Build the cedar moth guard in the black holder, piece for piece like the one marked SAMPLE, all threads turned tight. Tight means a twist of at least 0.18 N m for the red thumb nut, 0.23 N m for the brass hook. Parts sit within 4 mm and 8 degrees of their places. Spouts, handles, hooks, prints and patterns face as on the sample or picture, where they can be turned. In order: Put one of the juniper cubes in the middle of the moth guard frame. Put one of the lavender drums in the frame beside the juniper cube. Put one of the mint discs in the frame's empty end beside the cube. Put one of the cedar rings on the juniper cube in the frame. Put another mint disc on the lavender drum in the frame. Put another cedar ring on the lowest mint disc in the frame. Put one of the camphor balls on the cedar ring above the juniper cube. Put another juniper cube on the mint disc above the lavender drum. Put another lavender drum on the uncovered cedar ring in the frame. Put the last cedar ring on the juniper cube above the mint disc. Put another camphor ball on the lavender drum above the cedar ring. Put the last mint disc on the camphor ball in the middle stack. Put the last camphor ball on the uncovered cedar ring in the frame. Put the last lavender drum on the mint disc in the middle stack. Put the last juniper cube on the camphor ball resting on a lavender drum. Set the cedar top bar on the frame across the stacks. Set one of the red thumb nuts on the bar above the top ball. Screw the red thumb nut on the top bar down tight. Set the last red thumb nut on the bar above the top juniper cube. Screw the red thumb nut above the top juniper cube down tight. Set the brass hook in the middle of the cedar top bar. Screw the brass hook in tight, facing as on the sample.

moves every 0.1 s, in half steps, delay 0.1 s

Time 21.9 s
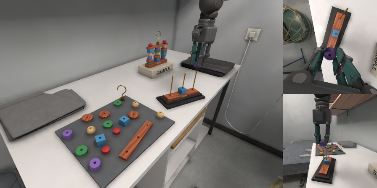C531 R567560420499600499456500590028e666441446

R506514513e500506503
R500506503
hold
hold
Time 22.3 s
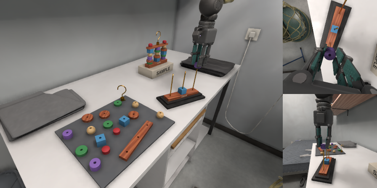C531 R568563422500600500456500590028e668443448

R500508500
R498516501
R500522500
R500526500
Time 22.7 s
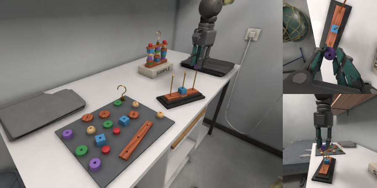C531 R568566423500600500456500590028e667444448

R499540498e477512510
R499554498e469518513
R499562498e465520512
R502564499e462522511
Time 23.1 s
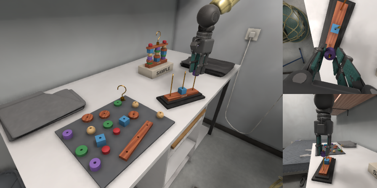C531 R568577423500600500456500590028e660447450

R502564499e462522511
R502562499e464520510
R500552500e470520508
R500536500e477516507
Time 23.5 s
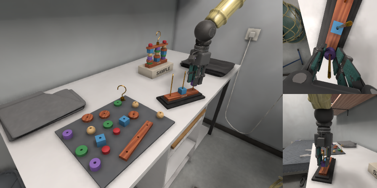C531 R568589423500600500456500590028e654451452

R502516499e490508503
Re498502501
hold
R499500498
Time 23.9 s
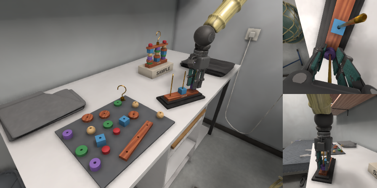C531 R569592423500600500456500590028e651453453

R499500498500500500514
hold
hold
hold
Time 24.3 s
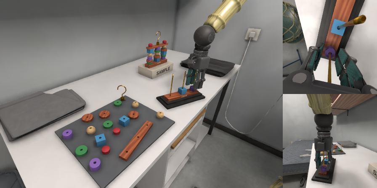C531 R568592423500600500456500590043e651453453

R500500500
hold
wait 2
R499484498
R499464498
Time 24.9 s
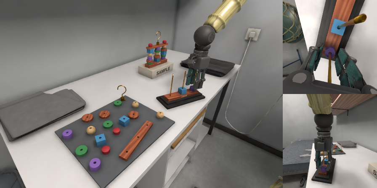C531 R568591423500600500456500590043e652452453

R499436498e539478490
R499416496e549474487
R492406488e541466480
R479406476e522462476
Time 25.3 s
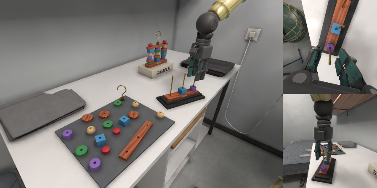C531 R568575422499600500456500590043e661446450

R461422455e481460472
R447446435e443460467
R435474421e412464465
R431494417500500500509e399474466
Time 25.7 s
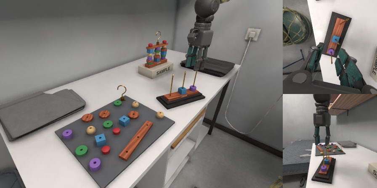C531 R559562411500600500456500590043e656439445

R431508417e391482465
R432516418e391488462
R432520418e391494459
R431522417e392500458
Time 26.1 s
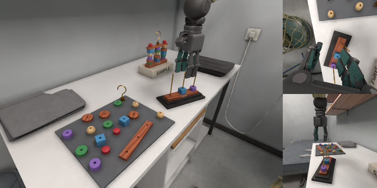C531 R543565392500600501456499590052e627434434

R428524420e396504455
R425524422e396510453
R423524426e401514453
R423522429e407518451
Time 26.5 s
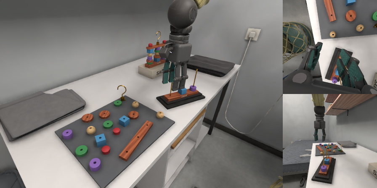C531 R527570375500600501456500590052e605435424

R419524430e409524449
R416522433e413528451
R415524436500500500500e417532453
R414524440e420536453
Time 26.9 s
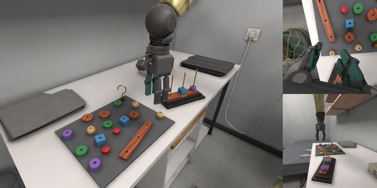C531 R510574360501600501456500590052e586441413

R411524442e424540452
R408522445e427542452
R407524448
R406524449
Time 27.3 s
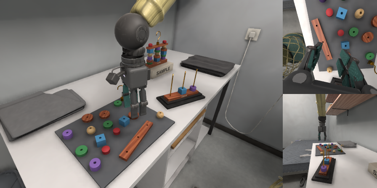C531 R490579348501600500456500590052e570450402

R404524450
R406522452e440558452
R406524452e443562452
R407526453e444564448
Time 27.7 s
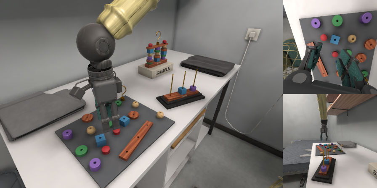C531 R470584338501600500456500590052e556462391

R414532455
R425540462
R451540476
R474536491
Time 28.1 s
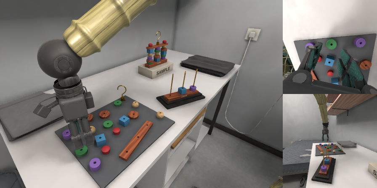C531 R455591329501600500456500590052e546475380

R492520499
R498506501
hold
R500500500
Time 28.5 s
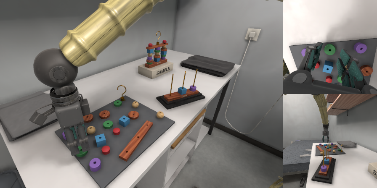C531 R454594329500600500456500590052e545477379

R500502500
R500516500
R500530500
R500538500e491528502
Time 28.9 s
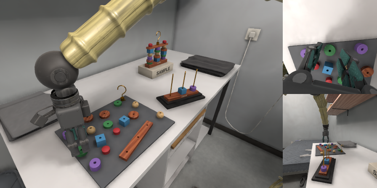C531 R454596329500600500456500590052e545477379

R500538500
R500524500
hold
hold
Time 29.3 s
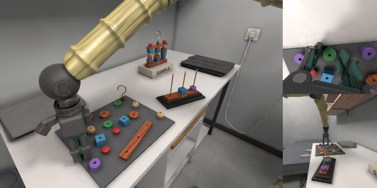C531 R454603329500600500456500590052e543482379

R501500502500500500472
hold
R500500500
hold
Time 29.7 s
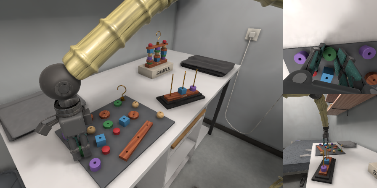C531 R454603329500600500456500590034e543482379

hold
hold
R501482502
R505462503
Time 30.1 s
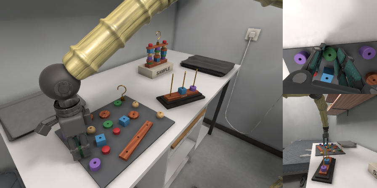C531 R454602329500600500456500590034e544481379

R521442519
R540436537
R558440555e549436563
R570452566e557440572
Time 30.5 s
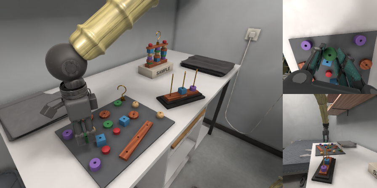C531 R461589336499600501456499590034e551469387

R577464571499500498500e561444571
R580468574e564448569
R581468575e567450569
R580468574e569454565
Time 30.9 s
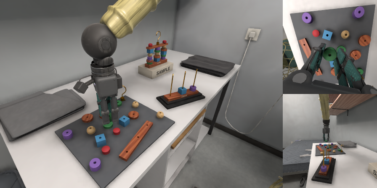C531 R478582352499600500456500590034e565457402

R580470574e572458562
R580472574e576460561
R580470574e578464560
R580468574e582466559
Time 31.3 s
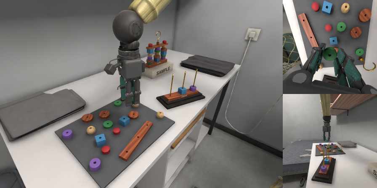C531 R495575368499600500456500590034e581448415

R580470574e586470557
R580470574e590474555
R580470574e593478552
R580470574e596480550
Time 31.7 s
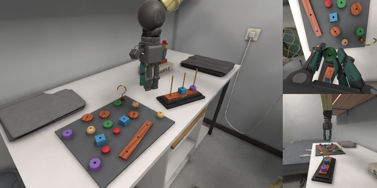C531 R512569384499600500456500590034e601442427

R578470575e600484549
R577470574e600488546
R577476571e598494543
R570486566e587500536
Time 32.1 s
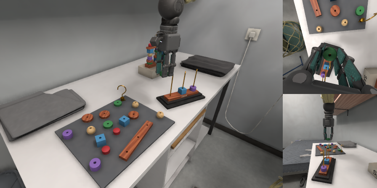C531 R529563400499600500456500590034e623440437

R550504549
R529516528
R510514512
hold
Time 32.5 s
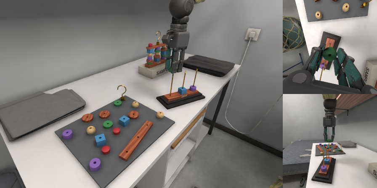C531 R536564407500600500456500590034e631441441

hold
hold
R500508497
R500520497
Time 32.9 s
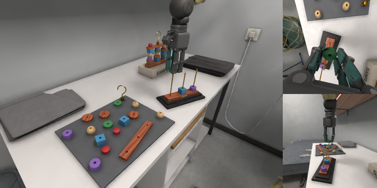C531 R536565407500600500456500590034e631441441

R499530498
R500538500e485518507
R502554499e477524510
R502568499e467528507
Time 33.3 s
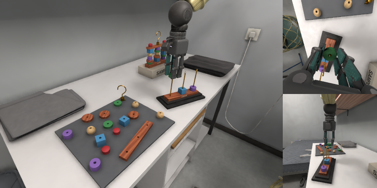C531 R536574407500600500456500590034e626444442

R500574500
R500572500
R500560497
R500544497e478522505
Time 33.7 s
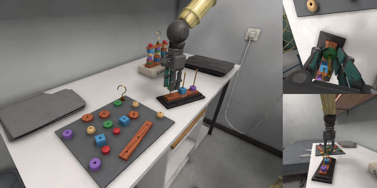C531 R536589407501600500456500590034e617450442

R500522500e492514507
Re500504503
hold
hold
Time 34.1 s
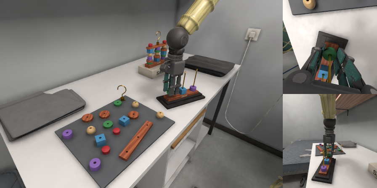C531 R536592407500600500456500590034e616452443

hold
hold
R500500500500500500514
hold
hold
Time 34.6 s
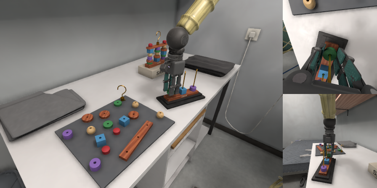C531 R536592407500600500456500590040e616452443

hold
hold
hold
R499482498
R499462498
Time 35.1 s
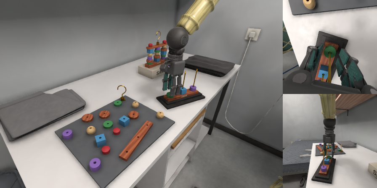C531 R536592407500600500456500590048e617451443

R502432499
R495414497e544466496
R464424483
R431450472
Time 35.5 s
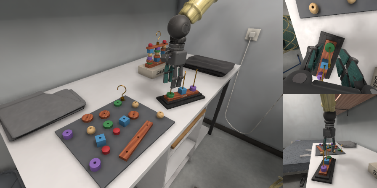C531 R535577406500600500456500590048e622445441

R406484462
R398508456500500500511e406518467
R398522456e403530467
R398526458e405534463
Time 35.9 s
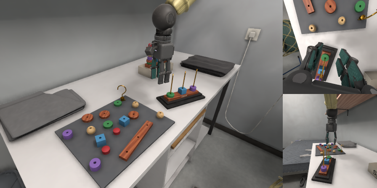C531 R516574398500600500456500590059e604447433

R398526458e408536461
R397526457e411538458
R398526456e414542455
R400528457e417546453
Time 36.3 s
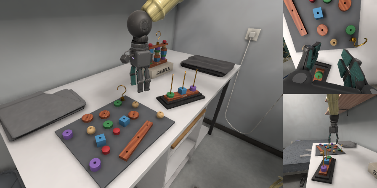C531 R494580389501600500456500590059e584456424

R398526458e419550451
R400528457e423552450
R407536459e424558449
R419542467e437556454
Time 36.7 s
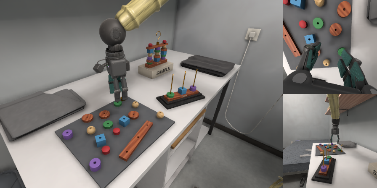C531 R475584381501600500456501590059e571464416

R445542479e454548468
R472536489e473534484
R492522497
R499508498
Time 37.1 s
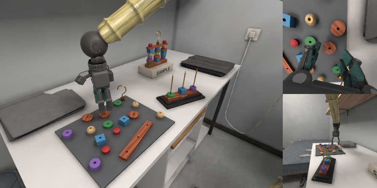C531 R462593376500600500456500590059e560475409

hold
hold
R502518499
R500534497
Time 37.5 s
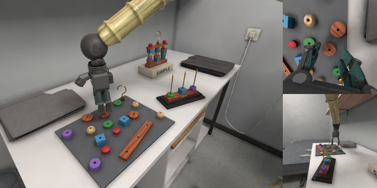C531 R462594376500600500456500590059e560476408

R500544497
R500538497
R502524499
hold
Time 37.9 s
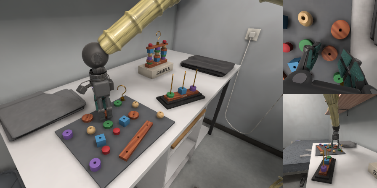C531 R462602375500600500456500590059e558480407

hold
R502498499500500500472
hold
hold
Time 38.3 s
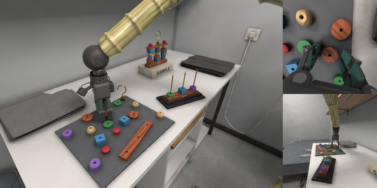C531 R462603375500600500456500590056e558480407

hold
hold
hold
R501482502
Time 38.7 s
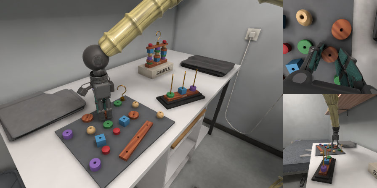C531 R462603375500600500456500590042e558480407

R505462503e513480510
R525440510e531458521
R548432519e550440533
R571432531e563432543
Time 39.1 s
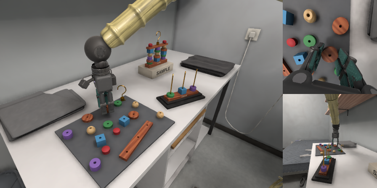C531 R467592378499600500456499590042e564471412

R588444538e574434549
R596452541e578440551
R596456541e581446549
R596458541e585450546
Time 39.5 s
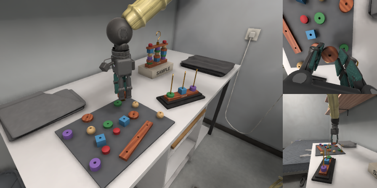C531 R487581386499600500456499590042e581457422

R598458543e588454543
R599458541e592456542
R599460541e596460541
R599460544e599464539
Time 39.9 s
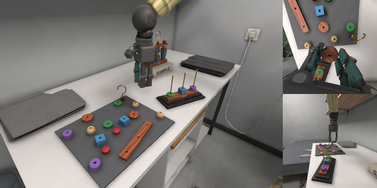C531 R508572395499600500456499590042e601447431

R598458543e604468537
R599458541e607474535
R599458541e611478534
R599462544e614484531
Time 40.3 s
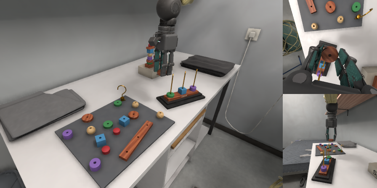C531 R529563405499600500456500590042e625441439

R598468543e614492528
R596488541e606502528
R587508536e587510525
R555526524e547514518
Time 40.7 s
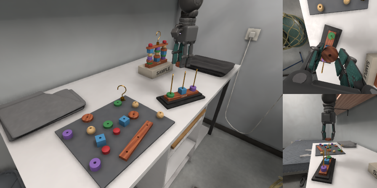C531 R549560413499600500456500590042e648442446

R525532510
R505522503
R500508500
R502500499
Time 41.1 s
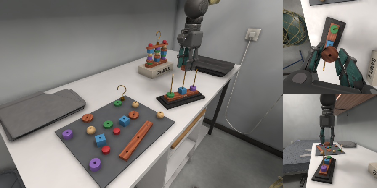C531 R552565415500600500456500590042e649443447

hold
hold
R499508498
R500518497
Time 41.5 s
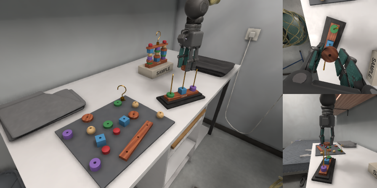C531 R552565415500600500456500590042e649443447

R500526497
R502532499
R500548500e477520510
R499562498e468526512
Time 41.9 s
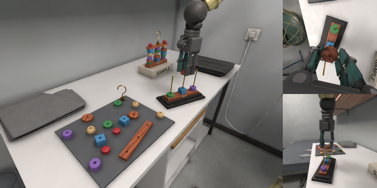C531 R552573415500600500456500590042e644446448

R499570498e464526510
R502568499e461526507
R502554499e468522506
R500538500
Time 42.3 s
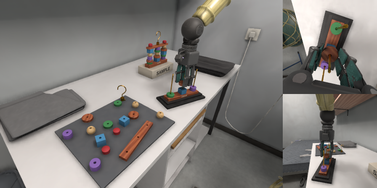C531 R552587415500600500456500590042e636451449

R500520500
hold
hold
hold
hold
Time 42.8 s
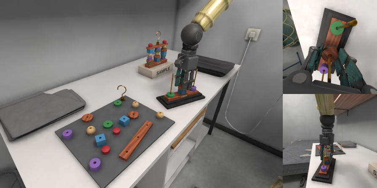C531 R552590415500600500456500590042e635452450

hold
R499498498
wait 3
R500500497500500500514
hold
hold
